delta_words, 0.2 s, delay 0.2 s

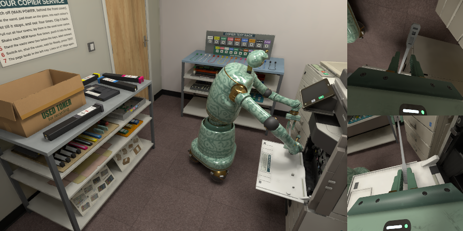R 921 1070 1348, 35 53 77, 91 0 -41, 12. L 1035 1062 1599, -17 92 -35, 91 1 -41, 28. Base. Camera 1629, 0 50 86, 100 0 0

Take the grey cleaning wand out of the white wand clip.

R left 11 up 6 tipnear 2 cw 1 tipleft 1 close 12 L left 28 up 42 away 1 tipaway 4 cw 7 tipright 5 B500500500
